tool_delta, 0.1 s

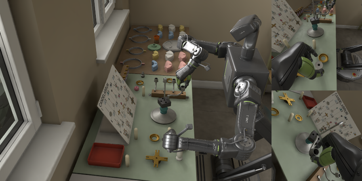R 262 915 1349, -2 100 8, -92 1 -40, 11, tips 17 28 124, 17 64 126, 6 45 63, -10 43 56, -22 41 51. L 204 992 971, 50 84 21, 38 1 -93, 30, tips 15 -16 124, 15 -77 125, 6 -43 74, -10 -41 66, -21 -39 59. Base. Camera 1106, -1 57 82, 100 2 0

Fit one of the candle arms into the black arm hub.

R500500503500500500489t501521493i502478492m500500500r500500500l500500501 L500500500500500500499t499500500i500500500m500500500r500500500l500500500 B500500500
